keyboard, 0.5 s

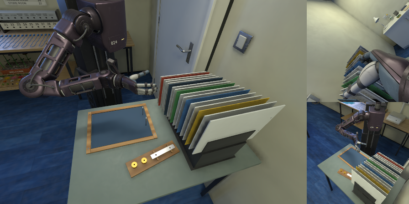R 8 328 473, 94 -17 31, 32 2 -95, 81, tips 13 -10 103, 18 89 104, 3 90 105, -11 90 102, -24 88 86. Base. Camera 660, 4 70 72, 100 -6 0

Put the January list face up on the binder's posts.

> a29 f20 s20 k3 e8 j6
